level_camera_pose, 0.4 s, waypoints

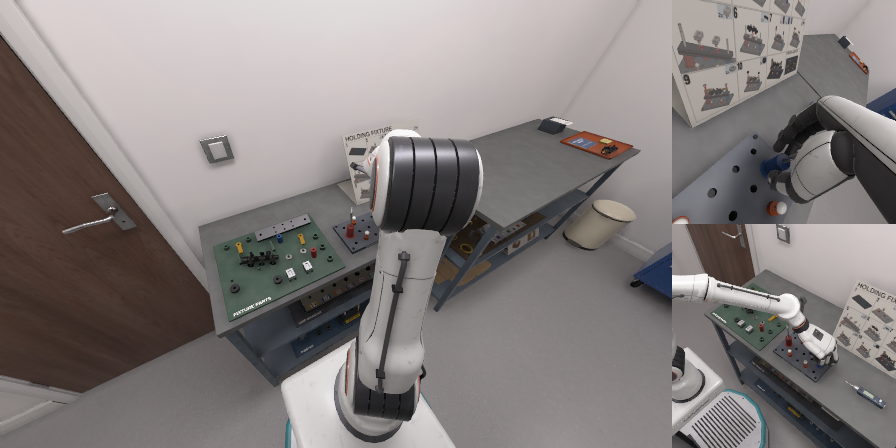R 208 587 676, 0 100 -2, 71 2 71, 30, tips 22 41 177, 34 92 178, 8 92 178, -14 57 93, -30 56 84. Base. Head -28 45. Camera 658, 0 70 71, 100 0 0
R552647419500600498571502571030t500500500i500500500m500500500r500500500l500500500 B500500500 E500500

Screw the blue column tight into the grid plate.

R552646419499600499543501590030t500499500
